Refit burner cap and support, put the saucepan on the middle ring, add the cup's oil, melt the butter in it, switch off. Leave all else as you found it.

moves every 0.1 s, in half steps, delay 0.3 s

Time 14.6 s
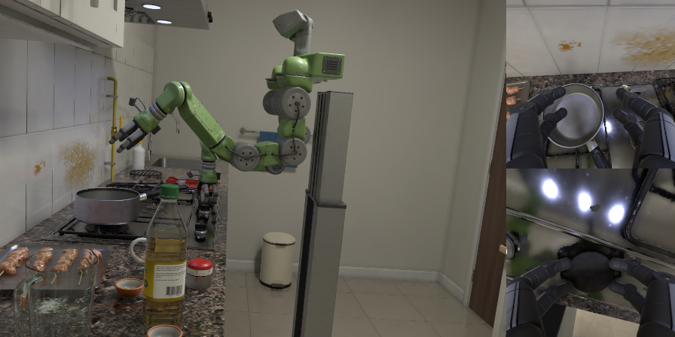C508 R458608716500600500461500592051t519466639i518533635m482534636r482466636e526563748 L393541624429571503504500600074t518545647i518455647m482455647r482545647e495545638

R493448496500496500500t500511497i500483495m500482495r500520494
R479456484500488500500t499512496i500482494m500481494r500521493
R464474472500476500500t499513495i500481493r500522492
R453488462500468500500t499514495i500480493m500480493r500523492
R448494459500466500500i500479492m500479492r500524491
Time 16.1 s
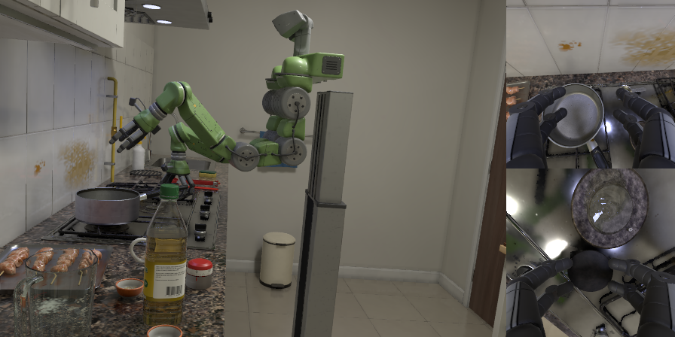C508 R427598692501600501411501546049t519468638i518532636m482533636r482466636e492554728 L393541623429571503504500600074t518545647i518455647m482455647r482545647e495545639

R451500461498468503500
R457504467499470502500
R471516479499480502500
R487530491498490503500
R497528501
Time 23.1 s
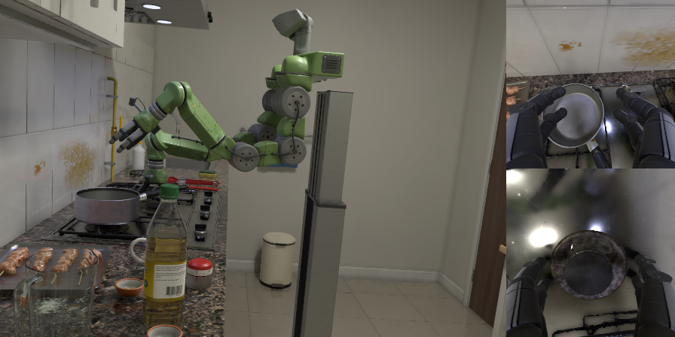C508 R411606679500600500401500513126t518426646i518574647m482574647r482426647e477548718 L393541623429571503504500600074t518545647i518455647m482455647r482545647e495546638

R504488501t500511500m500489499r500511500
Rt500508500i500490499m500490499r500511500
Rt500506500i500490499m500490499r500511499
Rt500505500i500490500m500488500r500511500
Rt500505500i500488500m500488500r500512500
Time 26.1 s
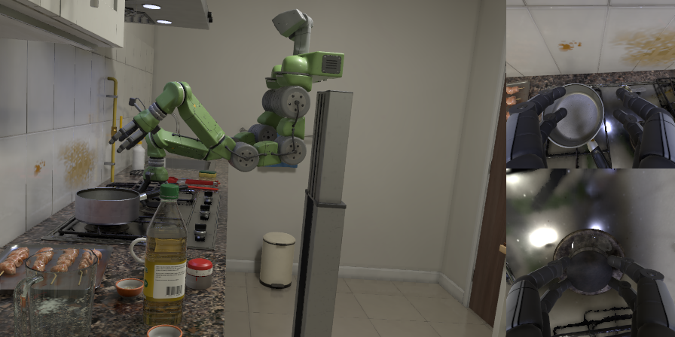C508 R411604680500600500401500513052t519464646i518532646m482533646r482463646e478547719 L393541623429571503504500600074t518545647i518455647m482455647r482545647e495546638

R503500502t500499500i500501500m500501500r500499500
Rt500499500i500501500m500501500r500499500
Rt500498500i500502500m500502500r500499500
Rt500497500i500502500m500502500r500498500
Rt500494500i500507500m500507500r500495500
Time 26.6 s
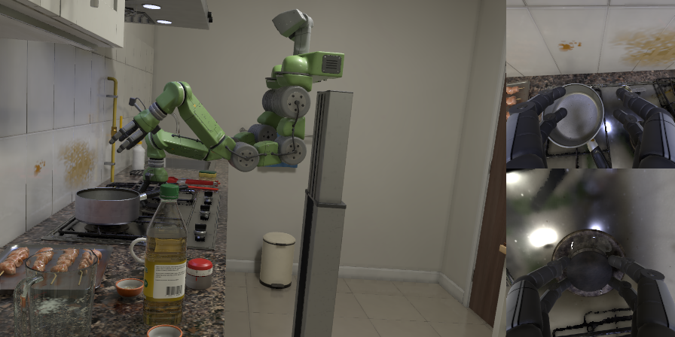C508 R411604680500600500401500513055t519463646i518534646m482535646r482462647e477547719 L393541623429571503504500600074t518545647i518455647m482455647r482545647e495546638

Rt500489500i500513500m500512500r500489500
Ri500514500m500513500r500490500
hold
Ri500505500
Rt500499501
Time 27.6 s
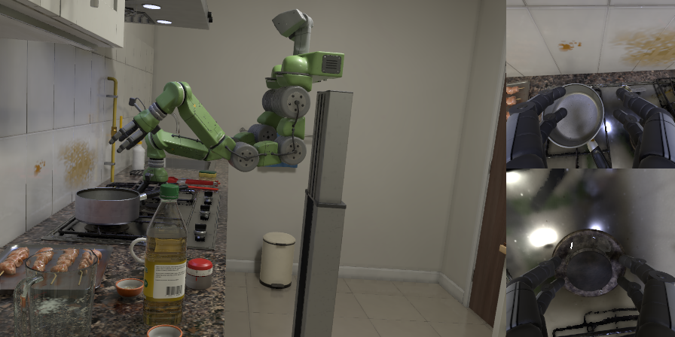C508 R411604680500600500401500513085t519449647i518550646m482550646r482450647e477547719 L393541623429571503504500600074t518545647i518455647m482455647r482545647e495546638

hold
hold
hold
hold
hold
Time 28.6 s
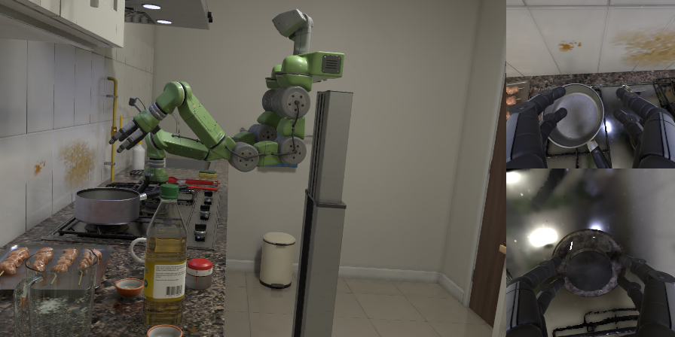C508 R411603680500600500401500513085t519449647i518550646m482550646r482450647e477547719 L393541623429571503504500600074t518545647i518455647m482455647r482545647e495546638

R486436543500496500500t500488500
R476464577501494498500e482494531 L501500506
R470486597501492498500 L492512516500504500500
R467500602500492500500 L481526528500508500500
R467506602500492500500t500501500 L472540544500512500500
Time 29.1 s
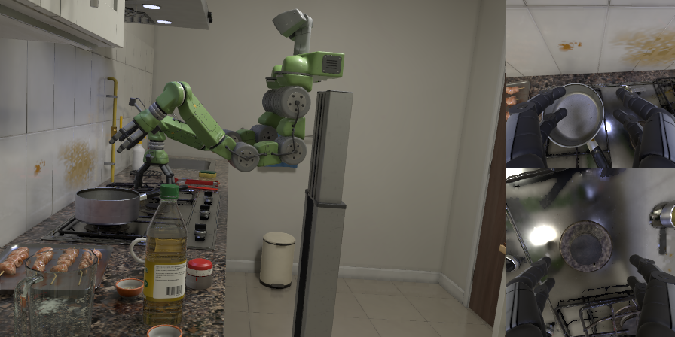C508 R408586688500600500401500511119t519432647i518567647m482568647r482433647e475541722 L393541623429571503504500600074t518545647i518455647m482455647r482545647e495546639

R468508601500492500500 L464554555499516502500
R468506601500494500500 L458562561499518502500
R468506601502494501500 L458564561500520500500
R468506601502492501500 L457564563500520500500
R469506599500492500500e473504542 L457566563499520502500e487504508
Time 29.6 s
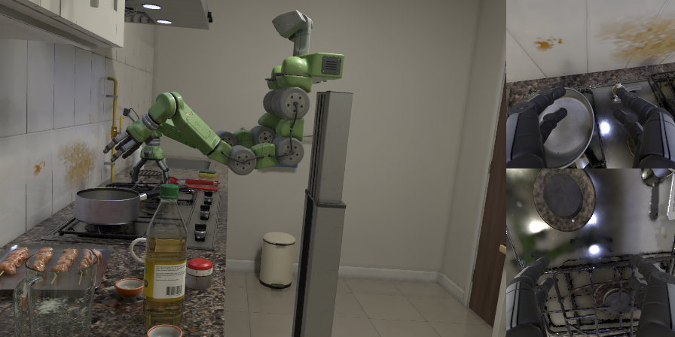C508 R398588716500600499400500503119t519432647i518568647m482568647r482432647e471543734 L384554636430571511516500599074t518545647i518455647m482455647r482545647e492550641

R470506593500492500500 L457566563499520502500
R474504583502494501500 L457566565502520501500
R481502562502496501500 L456564564502520501500
R489502538 L458564561499518502500
R496500517 L462558554499516502500
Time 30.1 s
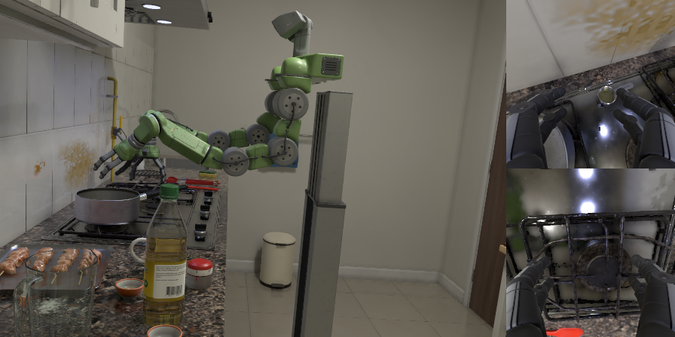C508 R390590740501600500400501497119t519432647i518568647m482568647r482432647e466543743 L373571651434571523533500595074t518545647i518455647m482455647r482545647e488551644

L468550546502516501500
L478534534502512501500
L487518520
L496508509499502502500
hold
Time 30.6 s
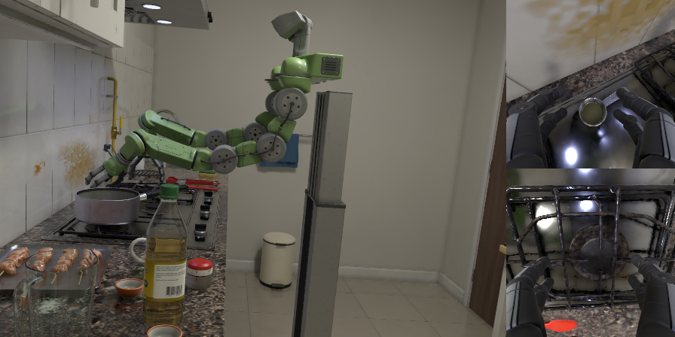C508 R387590747500600500400500495119t519432647i518568647m482568647r482432647e463542748 L361587667438571534548500588074t518545647i518455647m482455647r482545647e477550648

hold
hold
hold
hold
R504498498
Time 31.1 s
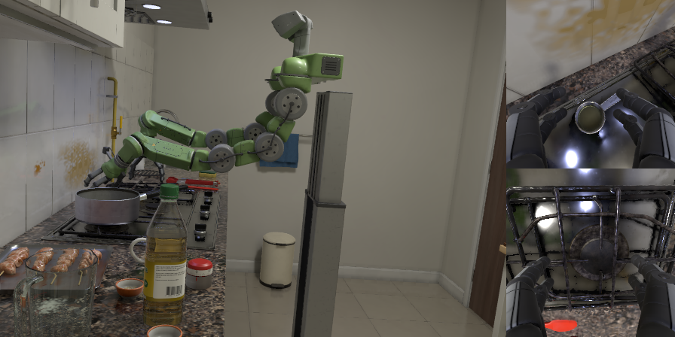C508 R387590747500600500400500495119t519432647i518568647m482568647r482432647e464542748 L360589669438571534549500587074t518545647i518455647m482455647r482545647e477550649

hold
hold
L503498499
hold
hold
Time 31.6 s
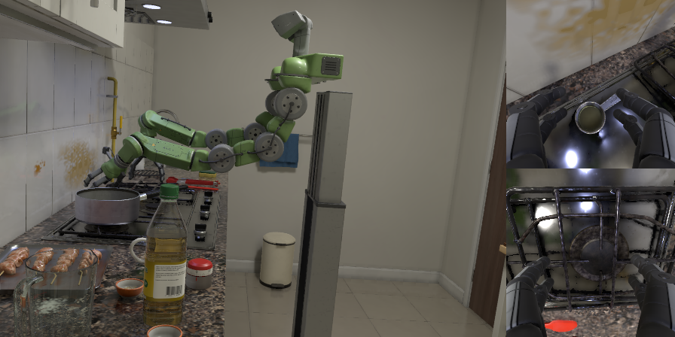C508 R387590747500600500400500495119t519432647i518568647m482568647r482432647e464542747 L360589668438571534549500587074t518545647i518455647m482455647r482545647e477550649

hold
L503498499
hold
hold
hold
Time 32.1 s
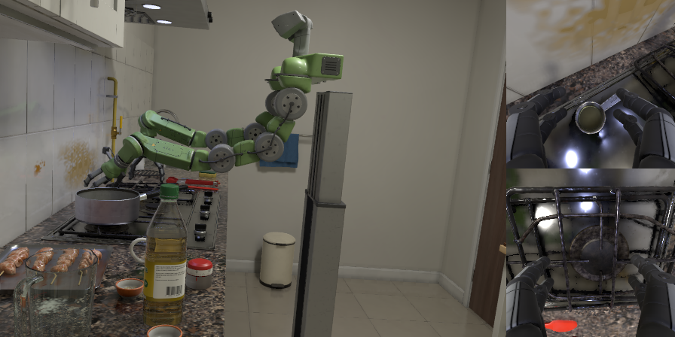C508 R387590747500600500400500495119t519432647i518568647m482568647r482432647e464542747 L360589668438571534549500587074t518545647i518455647m482455647r482545647e477550649

L503516499t500498500i500504500m500504500r500496500
L503534499t500494500i500509500m500509500r500491500
L503536499t500498500i500503500m500503500r500497500
L503528499t500501500i500498500m500498500r500503500
L504526501i500495500
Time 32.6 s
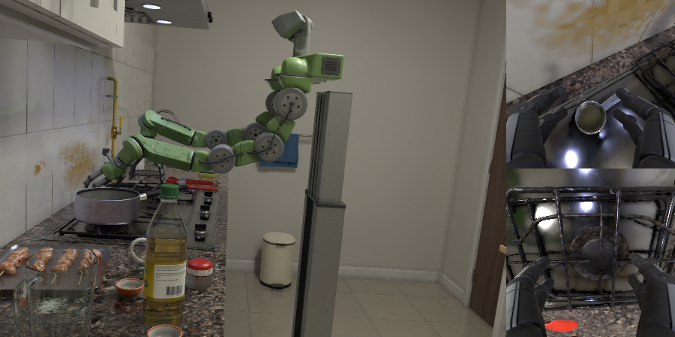C508 R387590747500600500400500495119t519432647i518568647m482568647r482432647e464542747 L360593668438571534549500587068t518543647i518459647m482459647r482541647e477551648

L504524501
L503514499m500498500
hold
hold
Lt500497500i500503500m500503500r500497500
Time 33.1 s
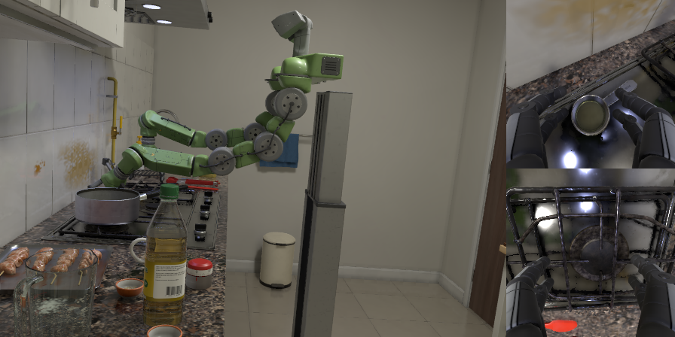C508 R387590747500600500400500495119t519432647i518568647m482568647r482432647e464542747 L361600668439571534549500587071t518544647i518456647m482457647r482544647e477552648

Lt500492500i500509500m500509500r500491500
Lt500488500i500512500m500512500r500488500
Lt500489500i500512500m500512500r500488500
Lt500496499i500506499m500506499r500494499
Lt500494498i500511498m500513498r500487498
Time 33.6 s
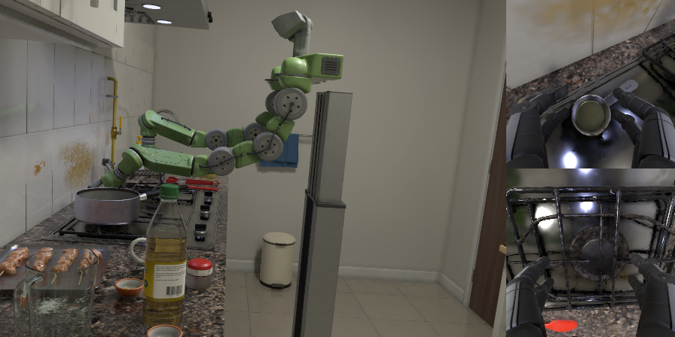C508 R387590747500600500400500495119t519432647i518568647m482568647r482432647e464542747 L360599668438571534549500587061t518538647i518461647m482461647r482539647e477552648

Lt500489497i500517496m500521495r500479495
Lt500489497i500517495m500522494r500478494
Li500511497m500522494r500478494
Lt500507502i500488503m500505500r500495500
Lt500509503i500485505m500506500r500494500
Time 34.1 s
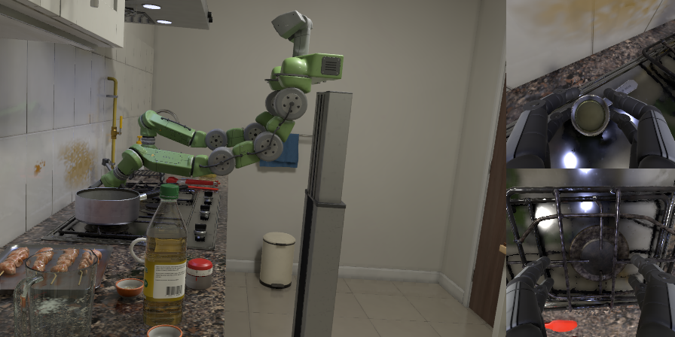C508 R387590747500600500400500495119t519432647i518568647m482568647r482432647e464542747 L360600668438571534549500587028t518524645i518480644m482466647r482534647e477552648

Lm500507500r500493500
Lm500509499r500491499
Lm500510499r500490499
Lm500511499r500489499
Lm500512499r500488499
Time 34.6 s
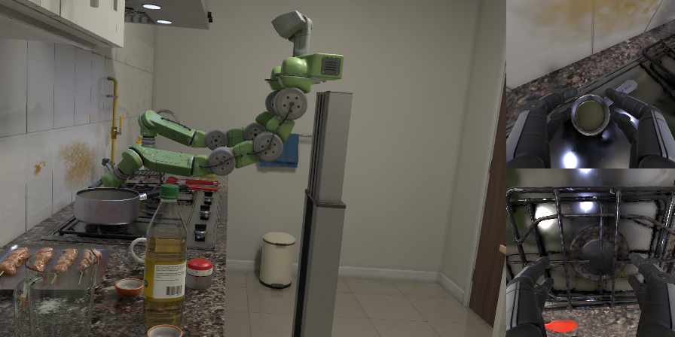C508 R387590747500600500400500495119t519432647i518568647m482568647r482432647e464542747 L360599668438571534549500587041t518529646i518472647m482466647r482534647e477552648

L503484499m500513498r500487498
L503460499
Re496496499 L503434499m500514497r500486497e494490498
L504422501m500515497r500485497
L504418501m500516496r500484496
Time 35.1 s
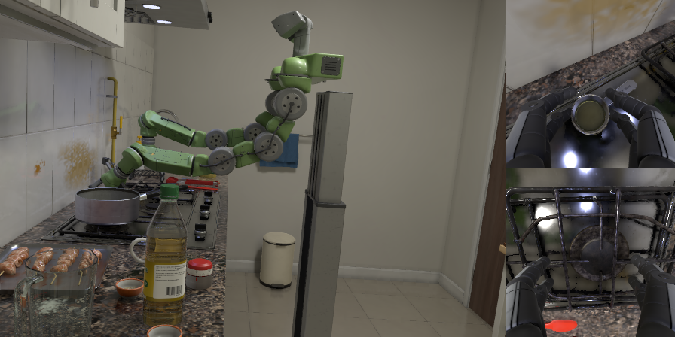C508 R387590747500600500400500495119t519432647i518568647m482568647r482432647e464542747 L360596668438571534549500587041t518529646i518471647m482466648r482534648e477551648

L504416498m500517496r500483496
L505418489m500518496r500482496
L510420478501498498500m500518495
L515428462501494498500m500519495r500481495
L523436443500492500500m500520495r500480495
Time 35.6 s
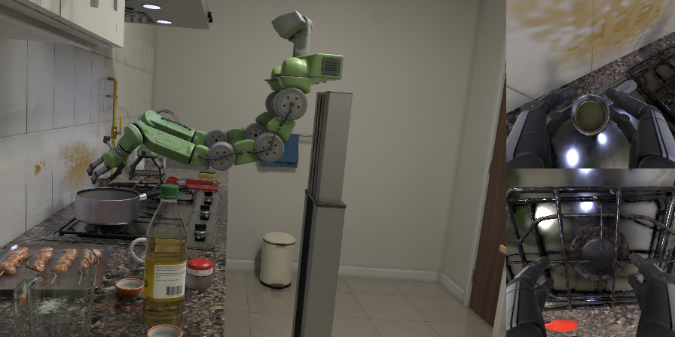C508 R387590747500600500400500495119t519432647i518568647m482568647r482432647e464542747 L361574667438571534549501587042t518529646i518471647m482466647r482534647e476546648

L529446426500492500500r500479495
L533462416500490500500m500521494r500478494
L533472409500488500500m500522494
L534478408500488500500m500523494r500477494
L536480409500488500500m500524494r500476493
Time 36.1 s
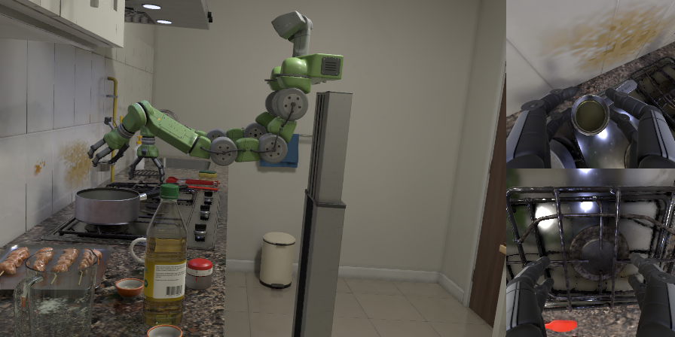C508 R387590747500600500400500495119t519432647i518568647m482568647r482432647e464542747 L367558651436571529542500591042t518529646i518471647m482467647r482533647e479543642

L536480409500488500500m500524493
R504498501 L535478410500488500500m500525493r500475493
L535480410500488500500m500526493r500474492
L536480409498488499500m500527492
L535480410498488499500r500473492
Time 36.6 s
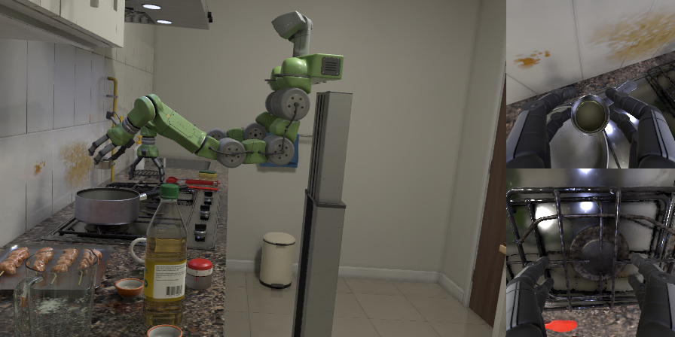C508 R388590747500600500400500495119t519432647i518568647m482568647r482432647e464542747 L376553625433571522531500595042t518529646i518471647m482467647r482533647e484542633

L535478410500486500500m500528492
L535478410500488500500m500529491r500472491
L533480412500488500500m500530491r500471491
L532480418500488500500
L526484434498490499500m500531490r500470490
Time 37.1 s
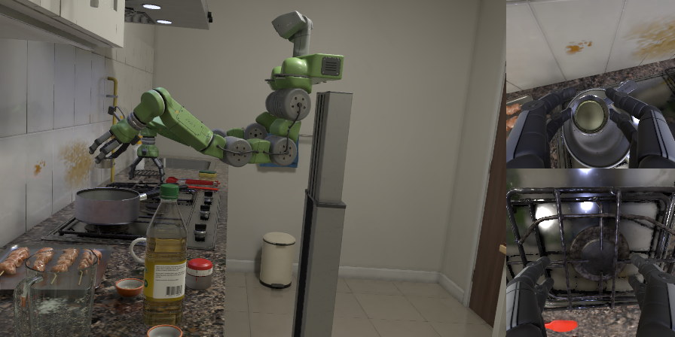C508 R388590747500600500400500495119t519432647i518568647m482568647r482432647e464542747 L384548602431571515521500598042t518529646i518471647m482467647r482533647e487540626

L520488455498494499500m500532490r500469490
L511492476
L504496493500498500500m500533489r500468489
L503498502m500534489
Lr500467488
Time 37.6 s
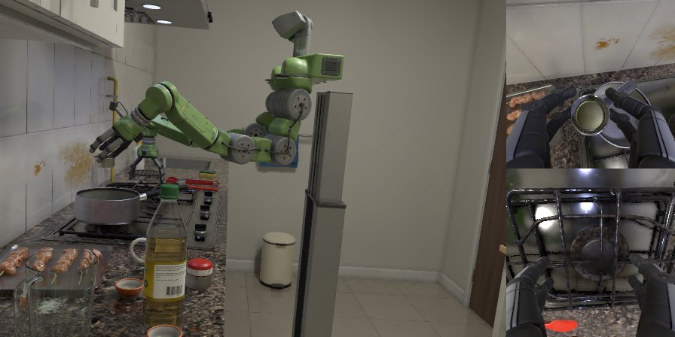C508 R388590746500600500400500495119t519432647i518568647m482568647r482432647e464542747 L390545584430571510513500599042t518529646i518471647m482467647r482533647e489537618

L503496502m500535488r500466488
Lm500536488
Lm500536487r500465488
L502496504m500537487r500465487
Lm500538486r500464487
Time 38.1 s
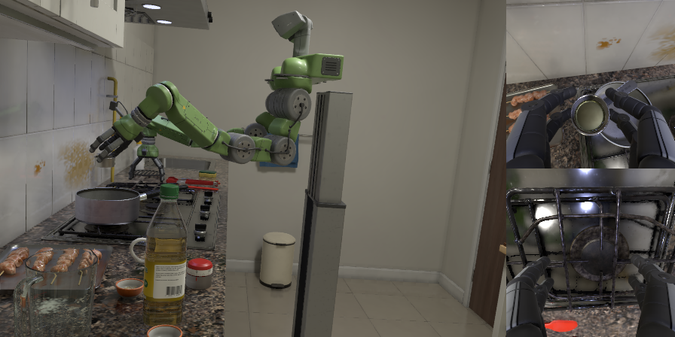C508 R388590747500600500400500495119t519432647i518568647m482568647r482432647e464542747 L390545584430571509513500599042t518529646i518471647m482467647r482533647e489536618

hold
Lm500539486r500463486
Lm500540485
Lr500462486
Lr500462485
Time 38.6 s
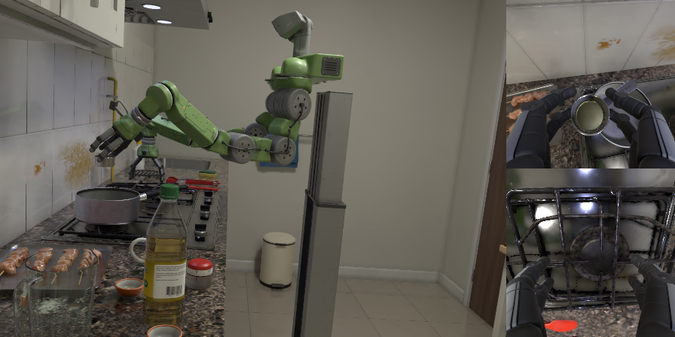C508 R388590746500600500400500495119t519432647i518568647m482568647r482432647e464542747 L390544584430571509513500599042t518529646i518471647m482467647r482533647e489536618

Lm500541484r500461485
Ri500499500m500499500
R503508502499500497500t500501500i500497501m500497501r500502501 Lr500460484
R502522504501500491500t500507501i500489502m500489502r500510502
R502528504501502491500t500502500i500498500m500498500r500502500 L503498502
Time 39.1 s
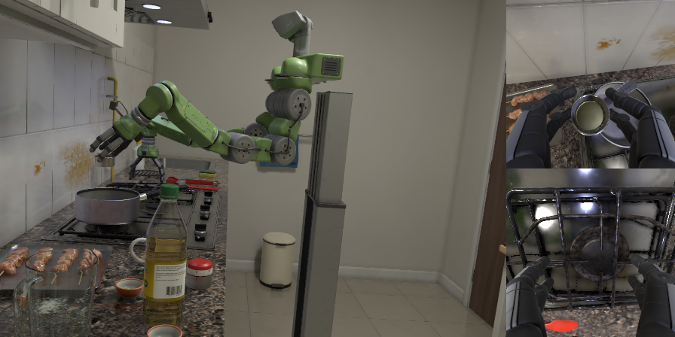C508 R388590746500600500400500495119t519432647i518568647m482568647r482432647e464542747 L390544584430571509513500599042t518529646i518471647m482467647r482533647e489536618

R501526503499502494500t500504500i500494501m500494501r500506501
R503524502499500497500t500497499i500504499m500504499r500496499
R503522502t500498499r500497499
R503514502r500497499
Rr500499499
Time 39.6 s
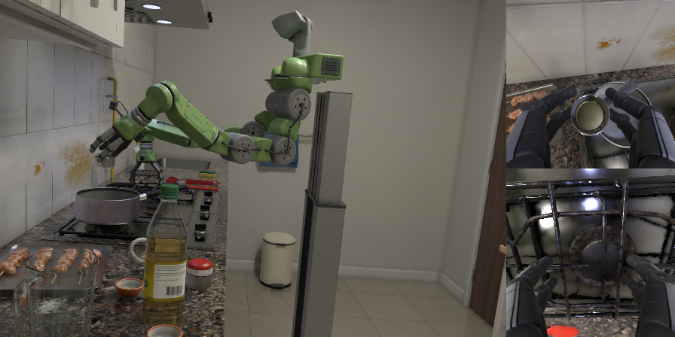C508 R388597747507600500400507496108t519437647i518561648m482561648r482438648e461541748 L390544584430571509513500599042t518529646i518471647m482467647r482533647e489536618

hold
Rt500503500
Rt500509500i500494500m500494500r500505500
Rt500511500i500489500m500489500r500511500
Rt500506500i500497500m500497500r500503500
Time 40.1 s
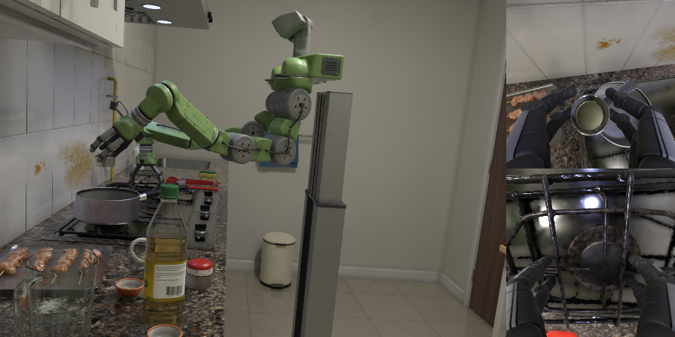C508 R388599747507600501400507496114t519435647i518565647m482565647r482435647e461542748 L390544584430571509513500599042t518529646i518471647m482467647r482533647e489536618

R504498501t500503501i500494501m500494501r500507501
Rt500509502i500485502m500485502r500516502
Rt500516501i500473501m500473501r500527501
Rt500516500
Ri500477500
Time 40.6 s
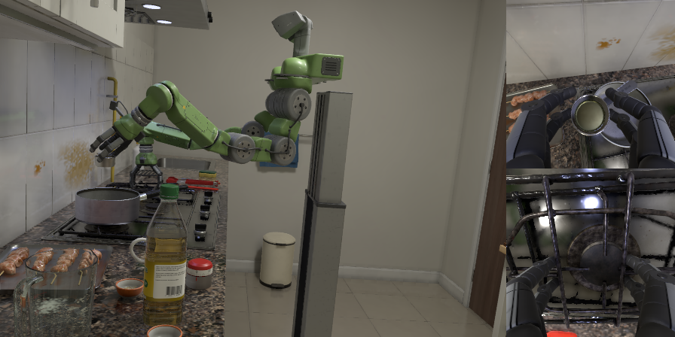C508 R388599747506600501400506496097t519444647i518557647m482557647r482444647e461542748 L390544584430571509513500599042t518529646i518471647m482467647r482533647e489536618

Rm500477500
hold
hold
hold
R503498502
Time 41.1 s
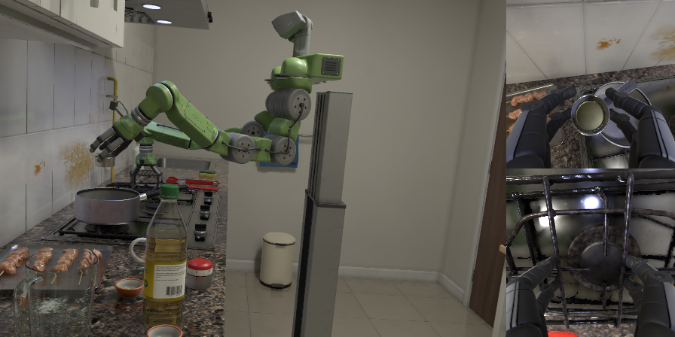C508 R388599747507600500400507496093t519446647i518555648m482555648r482446648e461542747 L390544584430571509513500599042t518529646i518471647m482467647r482533647e489536618

R502498504
hold
hold
R503474502
R503450502
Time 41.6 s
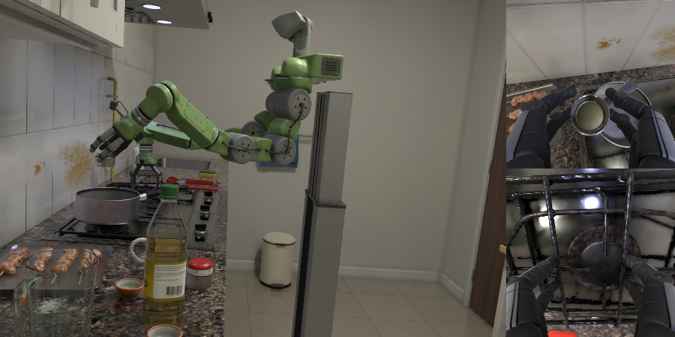C508 R388599747507600500400507496093t519445647i518555648m482555648r482446648e461542748 L390544584430571509513500599042t518529646i518471647m482467647r482533647e489536618

R501430498
R505422492
R516436468501500503500
R525458443499500504500
R530480424
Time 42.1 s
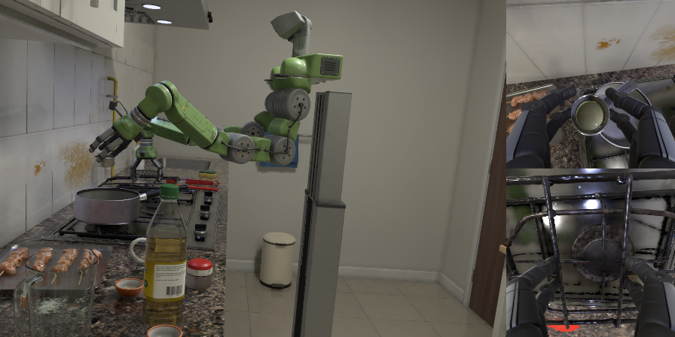C508 R388590747507600500400507496093t519445647i518555648m482555648r482446648e461539748 L390544584430571509513500599042t518529646i518471647m482467647r482533647e489536618

R532490414499500504500
R535498410
R536498411499500504500
R535496413
R536496411498498503500
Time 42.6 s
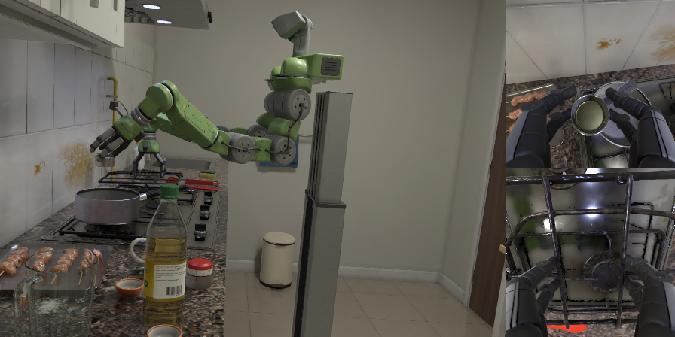C508 R395584726504600501400504496093t519445647i518555648m482555648r482446648e468537738 L390544584430571509513500599042t518529646i518471647m482467647r482533647e489536618

R535496413498498503500
R537498414499500504500
R534496415499500504500
R535498413498500503500
R534502419499500504500
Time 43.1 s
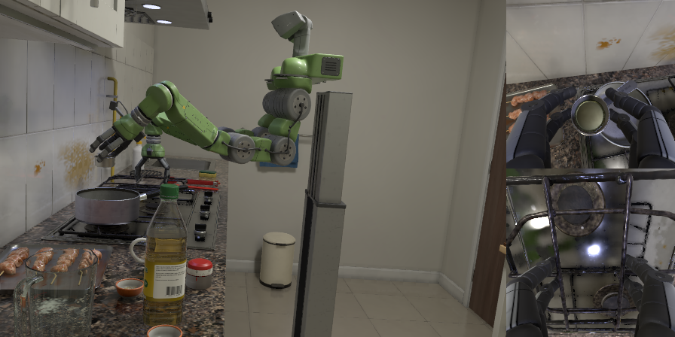C508 R404585702501600501400501496093t519445647i518555648m482555648r482446648e475538728 L390544584430571509513500599042t518529646i518471647m482467647r482533647e489536618

R531510427499500504500
R522526452
R511542479
R505546496
R503538502
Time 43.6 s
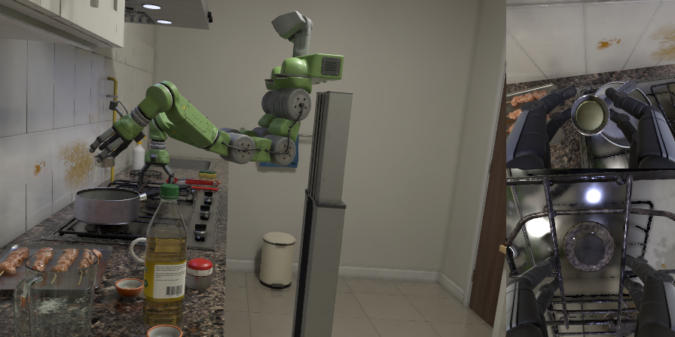C508 R411588681499600501400499495093t519445647i518555648m482555648r482446648e478539720 L390544584430571509513500599042t518529646i518471647m482467647r482533647e489536618

R502518504498500503500
hold
R503492502
hold
hold
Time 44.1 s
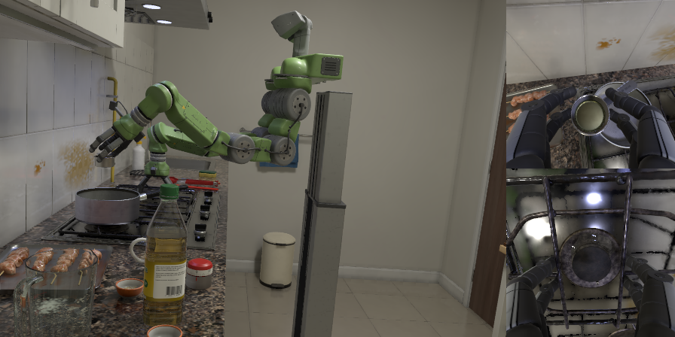C508 R412598680499600500400499496093t519445647i518555648m482555648r482446648e479544719 L390545584430571509513500599042t518529646i518471647m482467647r482533647e489536618

hold
R503502502
R504510501
R504512501
R503508499
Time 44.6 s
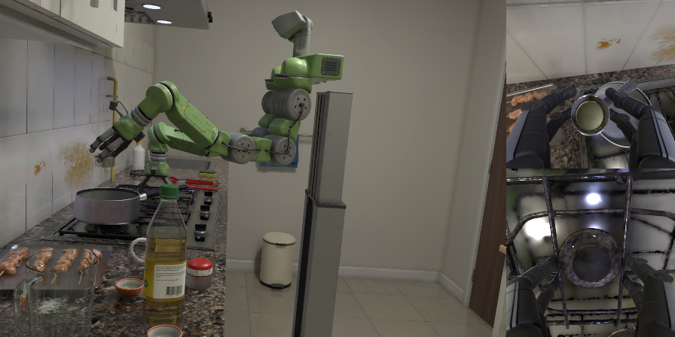C508 R412599680498600500400498496093t519445647i518555648m482555648r482446648e479544719 L390545584430571509513500599042t518529646i518471647m482467647r482533647e489536618

R502506501
R503512502t500512501i500483501m500483501r500518501
Rt500504501i500494501m500494501r500506501
Rt500499500i500501500m500501500r500499500
Rt500499500i500501500m500501500r500498500
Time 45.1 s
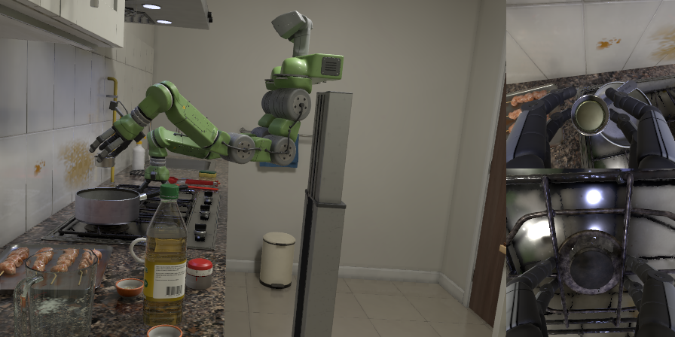C508 R412603679499600500400499495093t519445647i518554648m482555648r482446648e479546719 L390544584430571509513500599042t518529646i518471647m482467647r482533647e489536618

Rt500498500i500501500m500501500r500498500
Rt500498500i500502500m500502500r500498500
Rt500497500i500503500m500503500r500497500
Rt500495500i500503500m500503500
Ri500502499m500502499r500497499
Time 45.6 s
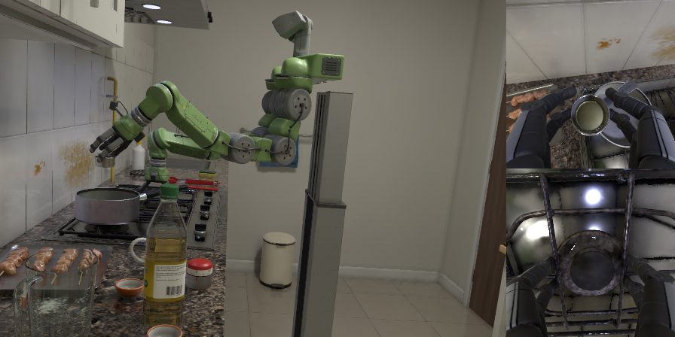C508 R412604679498600500400498496099t519442647i518557648m482558648r482443648e480546719 L390545584430571509513500599042t518529646i518471647m482467647r482533647e489536618

Rt500498499i500502499r500497499
Ri500502499m500501499
hold
Rm500501500
hold
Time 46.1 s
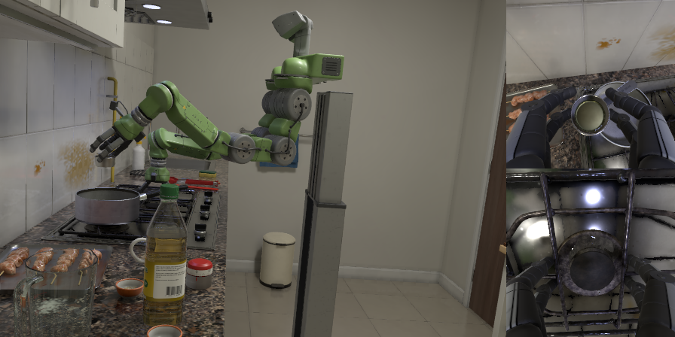C508 R412604679498600500400498496107t519438647i518561647m482561647r482439647e480546719 L390544584430571509513500599042t518529646i518471647m482467647r482533647e489536618

Rm500501500
R502496504
R502478504
R503456502t500504501i500498500m500498500r500501500
R503442502t500509501i500492500m500493500r500507500
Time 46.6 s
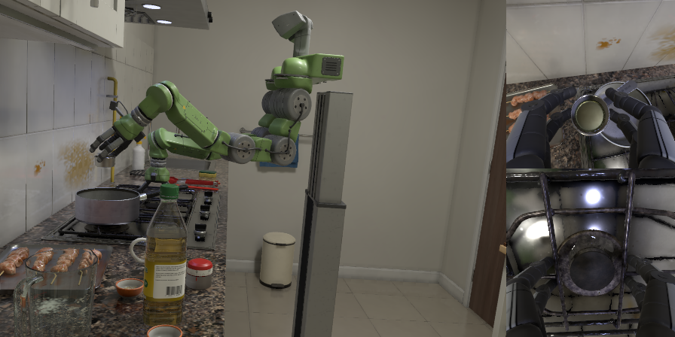C508 R412604679498600500400498496107t519438646i518561647m482562647r482439647e480546719 L390544584430571509513500599042t518529646i518471647m482467647r482533647e489536618

R503434502t500512500i500489500m500489500r500511500
R502416501i500489500m500489500r500511500
R502404497498502499500t500505500i500489500m500489500r500511500
R505408484493510503500t500504500i500489500m500489500r500511500
R511422469487520506500t500505500i500489500m500489500r500511500
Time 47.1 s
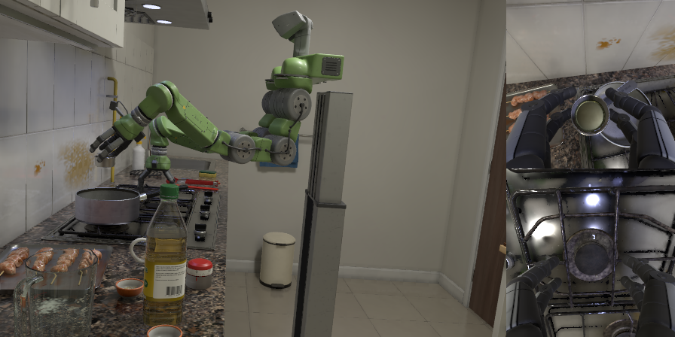C508 R412587679498600500400498496086t519449647i518551647m482552647r482449647e479539719 L390544584430571509513500599042t518529646i518471647m482467647r482533647e489536618

R515450459483526508500t500507500i500488500m500488500r500511500e509492494 Le498496499
R514478457480528509500t500508500i500495500m500495500r500505500
R514492457480530509500t500508500i500495500m500495500r500505500
R514494457480530509500t500502500i500498500m500498500r500502500
R514496457479528510500t500504499i500490498m500490498r500510498
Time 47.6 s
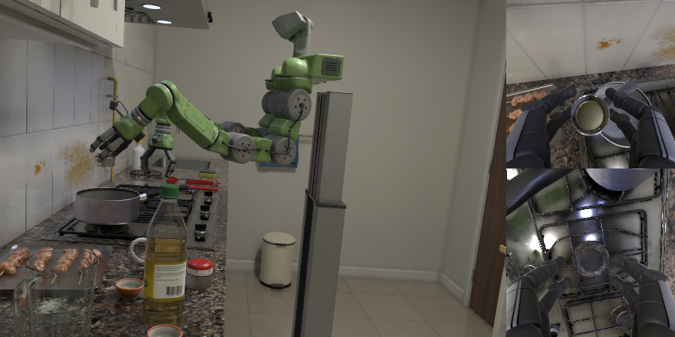C508 R414571671492599490401493512064t519457647i518536647m482537647r482463647e480532718 L390544584430571509513500599042t518529646i518471647m482467647r482533647e489536618

R514496457481528511500t500502500i500499500m500498500r500502500
R514496457482530510500t500505500
R514496457480528509500t500506499i500495499m500494499r500506499
R514496457479528510500t500503500i500501500m500501500r500499500
R514494457479528510500r500498500
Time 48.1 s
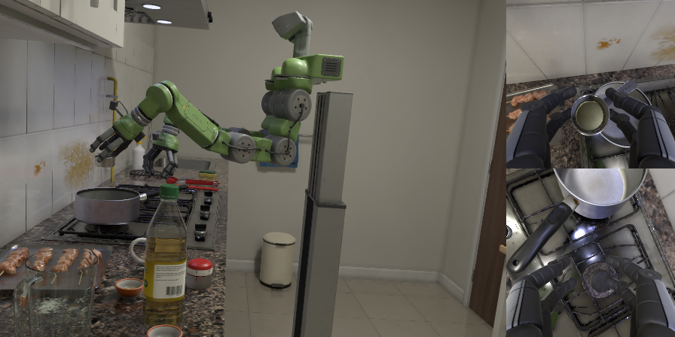C508 R417569657477594476410489543051t519464647i518532647m482532647r482468647e488538717 L390544584430571509513500599042t518529646i518471647m482467647r482533647e489536618

R514496457479528510500
R514496457481530511500
R515496455481530511500i500501500
R516496453479528510500
R516496453479528510500
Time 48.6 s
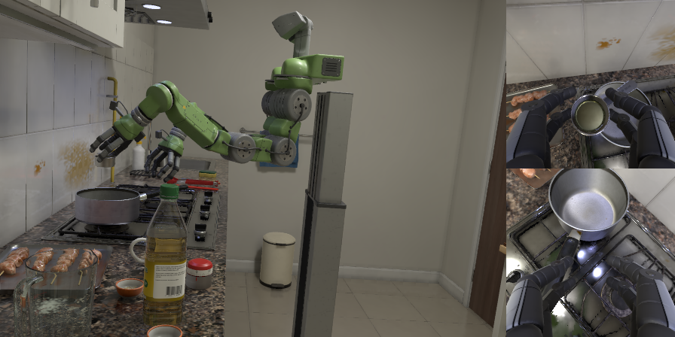C508 R419569645462587467425492565049t519467647i518532647m482532647r482468647e494543716 L390544584430571509513500599042t518529646i518471647m482467647r482533647e489536618

R514502457482526510500
R510516470487518506500
R507530486493510503500
R502522497
R502506501499500502500
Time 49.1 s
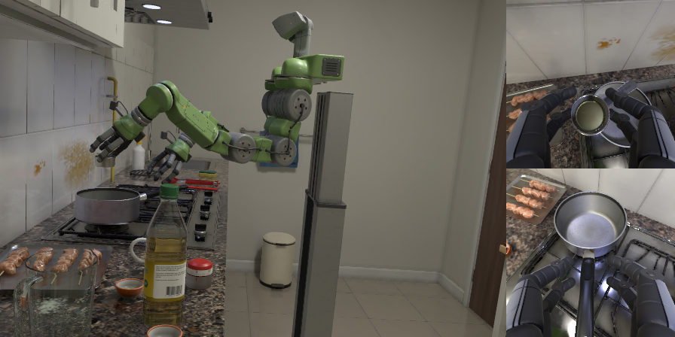C508 R422569632446577465445499583049t519467647i518533647m482532647r482467647e500547712 L390544584430571509513500599042t518529646i518471647m482467647r482533647e489536618

hold
hold
R499518504500498500500t500503500i500497500m500498500r500503500
R496536507500496500500t500505499i500493499m500493499r500507499
R496542507t500502500i500498500m500498500r500502500
